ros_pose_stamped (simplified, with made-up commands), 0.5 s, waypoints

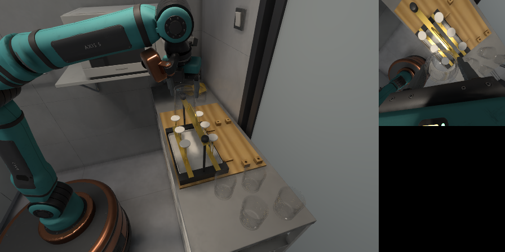R 673 -265 1143, 17 16 -97, 71 -71 0, 72. Base. Camera 421 -724 1420, 39 67 -63, 85 -52 -3
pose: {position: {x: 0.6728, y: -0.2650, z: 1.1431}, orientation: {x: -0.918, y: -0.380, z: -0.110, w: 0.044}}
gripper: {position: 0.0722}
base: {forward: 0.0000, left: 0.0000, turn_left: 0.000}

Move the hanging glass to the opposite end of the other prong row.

pose: {position: {x: 0.7816, y: -0.1996, z: 1.1373}, orientation: {x: -0.703, y: -0.702, z: -0.081, w: 0.083}}
gripper: {position: 0.0622}
